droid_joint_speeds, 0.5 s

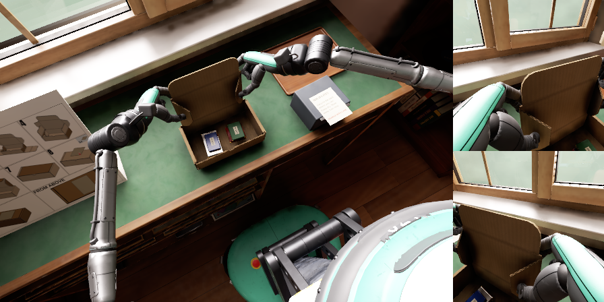R joints 41 37 -56 95 51 -36 49, 533 -8 915, -3 63 -78, 99 14 8, 29, tips 13 25 124, 23 69 125, 6 69 125, -10 40 66, -22 39 59. L joints 28 42 -30 89 81 -46 8, 544 153 918, -7 -63 -77, -97 21 -9, 28, tips 13 -25 124, 24 -68 125, 6 -69 125, -10 -40 66, -21 -39 60. Torso joints 326. Base. Camera 176 174 1476, 34 -12 -93, -45 -89 -5

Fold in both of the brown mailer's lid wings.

[0.00, 0.00, 0.00, 0.00, 0.00, 0.00, 0.00, 0.74, 0.000, 0.000, 0.000, 0.000, -0.009, 0.000, 0.002, -0.008, 0.002, 0.000, 0.000, 0.000, 0.000, 0.000, 0.000, 0.00, 0.00, 0.00, 0.00, 0.00, 0.00, 0.00, 0.76, 0.001, -0.004, 0.000, 0.000, 0.012, 0.000, 0.000, 0.010, 0.001, 0.000, 0.000, 0.000, 0.000, 0.000, 0.000, 0.000, 0.000, 0.000, 0.000]
